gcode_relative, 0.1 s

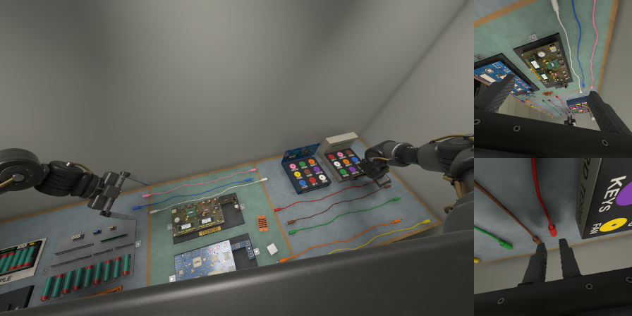R 442 -728 55, 9 -66 -74, 99 14 0, 20. L 420 290 204, 0 -57 -82, 90 -35 24, 110. Base. Head -9 53. Camera 123 -10 767, 60 -9 -80, -15 -99 0

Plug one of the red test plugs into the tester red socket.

T1 G91 G1 X1.9 Y-5.5 Z-7.4
